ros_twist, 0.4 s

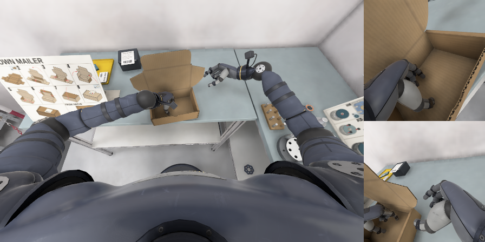R 561 -151 980, -22 82 -52, 98 21 -8, 35, tips 15 12 124, 15 81 126, 6 44 75, -10 40 66, -21 39 60. L 476 41 867, -5 -13 -99, -93 37 0, 33, tips 15 -14 124, 15 -81 125, 6 -43 74, -10 -40 66, -21 -39 60. Base. Head -2 64. Camera 109 -4 1450, 44 -2 -90, -4 -100 0

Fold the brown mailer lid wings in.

right_twist: {linear: {x: -0.046, y: 0.071, z: 0.007}, angular: {x: -0.20, y: 0.26, z: 0.20}}
right_gripper: {position: 0.035}
right_thumb: {thumb_x: 0.000, thumb_y: 0.000, thumb_z: 0.000}
right_index: {index_x: 0.000, index_y: 0.000, index_z: 0.000}
right_middle: {middle_x: 0.000, middle_y: 0.000, middle_z: 0.000}
right_ring: {ring_x: 0.000, ring_y: 0.000, ring_z: 0.000}
right_little: {little_x: 0.000, little_y: 0.000, little_z: 0.000}
left_twist: {linear: {x: 0.000, y: 0.000, z: 0.000}, angular: {x: 0.00, y: 0.00, z: 0.00}}
left_gripper: {position: 0.041}
left_thumb: {thumb_x: -0.001, thumb_y: -0.001, thumb_z: 0.002}
left_index: {index_x: 0.000, index_y: 0.000, index_z: 0.000}
left_middle: {middle_x: 0.000, middle_y: 0.000, middle_z: 0.000}
left_ring: {ring_x: 0.000, ring_y: 0.000, ring_z: 0.000}
left_little: {little_x: 0.000, little_y: 0.000, little_z: 0.000}
cmd_vel: {linear: {x: 0.000, y: 0.000}, angular: {z: 0.000}}
head: {pan: 0.00, tilt: 0.00}
